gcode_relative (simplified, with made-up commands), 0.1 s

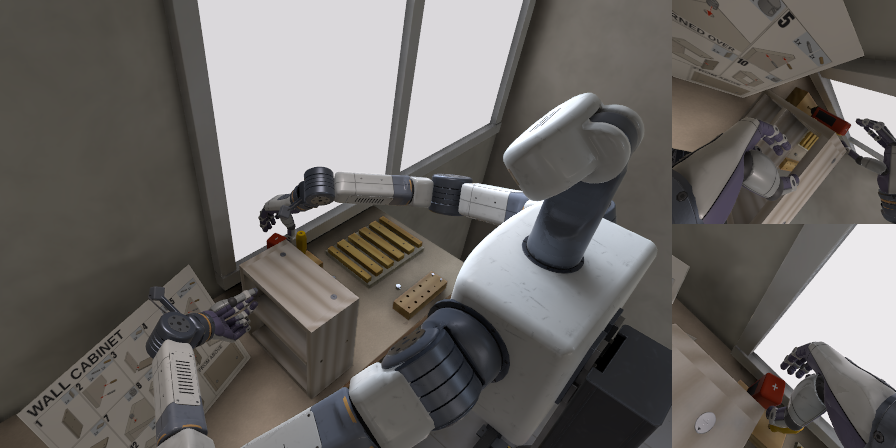R 675 12 243, 6 4 -100, 98 21 7, 58, tips 15 10 124, 21 83 125, 4 83 126, -12 84 121, -27 83 111. L 539 193 240, -1 -100 6, -31 6 95, 37, tips 15 -21 125, 23 -73 126, 6 -73 125, -10 -40 66, -22 -39 59. Base. Camera -70 545 1031, 54 -55 -64, -69 -73 4

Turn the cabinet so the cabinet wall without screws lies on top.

T1 G91 G1 X-7.2 Y-16.8 Z9.4 A3.8 B0.6 C0.1 S58.5
T2 G91 G1 X-9.3 Y-0.6 Z-1.8 A-0.2 B-4.2 C0.3 S36.4
